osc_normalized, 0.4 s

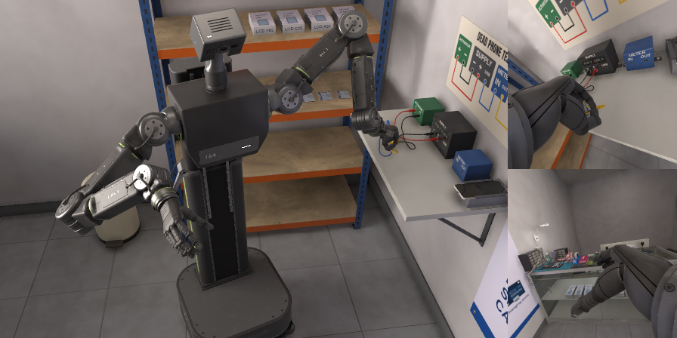R 518 -206 295, 60 61 -52, 80 -52 30, 81, tips 13 -10 103, 18 89 104, 3 90 105, -11 90 102, -24 88 86. L 213 556 111, 15 22 -96, 40 -90 -14, 0, tips 15 -32 91, 16 -43 93, 5 -38 53, -9 -36 47, -18 -35 43. Base. Camera 1234 -362 1026, -74 29 -60, 39 92 -4

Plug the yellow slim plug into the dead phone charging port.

[0.000, 0.000, 0.000, 0.000, 0.000, 0.000, -1.00, 0.000, 0.000, 0.000, 0.000, 0.000, 0.000, 0.000, 0.000, 0.000, 0.000, 0.000, 0.000, 0.000, 0.000, 0.000, 0.300, 0.072, -0.204, -0.230, 0.009, -0.201, 0.99, 0.005, -0.027, -0.018, 0.006, 0.021, -0.015, 0.000, 0.000, 0.000, 0.000, 0.000, 0.000, 0.000, 0.000, 0.000, 0.000, 0.000, 0.000]
